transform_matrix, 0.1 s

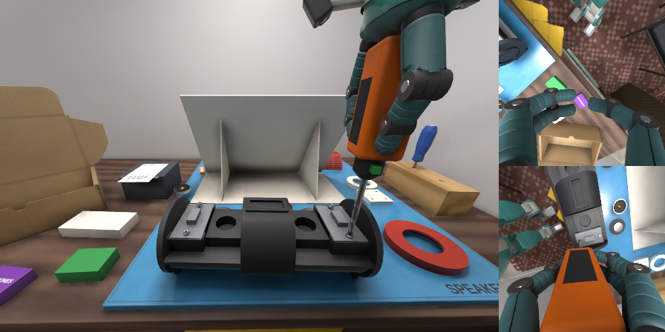R 357 -177 1036, -2 -3 -100, 92 -39 0, 35, tips 0 -29 145, 12 23 146, -12 24 146. L 336 252 998, 1 -1 -100, -63 77 -1, 15, tips 0 17 129, 12 -15 131, -12 -15 131. Base. Head -9 23. Camera 200 -15 1074, 91 -15 -39, -16 -99 0
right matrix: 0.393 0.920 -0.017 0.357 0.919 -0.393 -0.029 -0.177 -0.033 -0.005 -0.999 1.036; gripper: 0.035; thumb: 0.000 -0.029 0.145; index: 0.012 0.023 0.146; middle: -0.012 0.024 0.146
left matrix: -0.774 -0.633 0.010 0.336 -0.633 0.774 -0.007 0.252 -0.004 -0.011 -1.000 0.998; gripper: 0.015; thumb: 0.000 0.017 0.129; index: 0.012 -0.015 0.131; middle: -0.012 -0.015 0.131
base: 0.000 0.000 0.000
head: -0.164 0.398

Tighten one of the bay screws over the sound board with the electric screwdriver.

right matrix: 0.401 0.916 -0.018 0.358 0.916 -0.401 -0.029 -0.178 -0.033 -0.005 -0.999 1.032; gripper: 0.021; thumb: 0.000 0.002 0.132; index: 0.012 -0.002 0.135; middle: -0.012 -0.003 0.136
left matrix: -0.774 -0.633 0.010 0.336 -0.633 0.774 -0.006 0.252 -0.003 -0.011 -1.000 0.998
